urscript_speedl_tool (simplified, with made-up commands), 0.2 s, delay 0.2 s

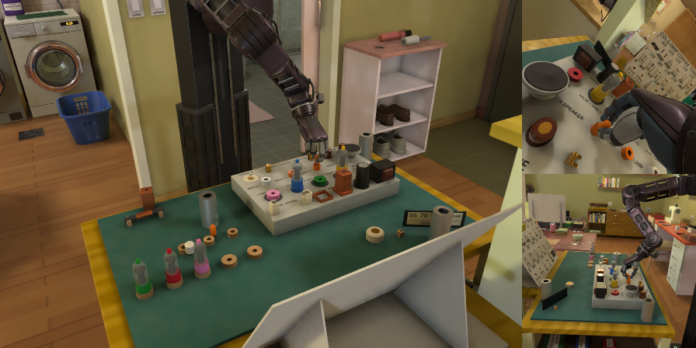R 135 549 1068, 0 100 0, 44 0 -90, 10, tips 12 27 105, 20 49 105, 5 50 105, -8 36 47, -19 35 43. Base. Camera 640, -2 49 87, 100 4 0

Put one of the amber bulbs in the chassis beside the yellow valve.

speedl(in_tool([-0.004, 0.000, 0.001, 0.02, -0.01, -1.97]), a=5)
rq_move(205)
set_thumb([0.000, 0.000, 0.000])
set_index([0.000, 0.001, -0.001])
set_middle([0.000, 0.000, 0.000])
set_ring([0.002, -0.007, 0.012])
set_little([-0.004, -0.001, 0.011])
set_base([0.000, 0.000, 0.00])
